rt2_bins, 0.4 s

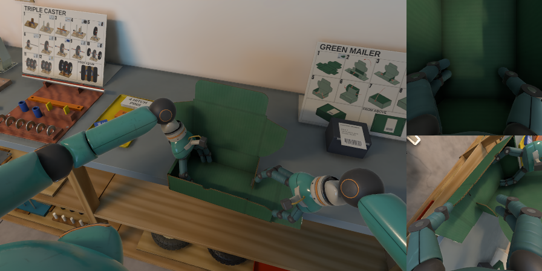R 438 -269 973, 30 58 -75, 54 55 64, 79, tips 0 -48 146, 12 47 147, -12 48 147. L 535 -55 882, -1 -45 -90, -99 13 -6, 88, tips 0 54 145, 12 -52 147, -12 -51 147. Base. Camera 3 -207 1551, 71 19 -68, 28 -96 2

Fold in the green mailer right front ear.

0 138 140 97 129 132 120 95 128 128 128 128 128 128 128 128 128 128 128 128 128 128 128 67 128 128 129 128 128 128 128 127 128 128 128 128
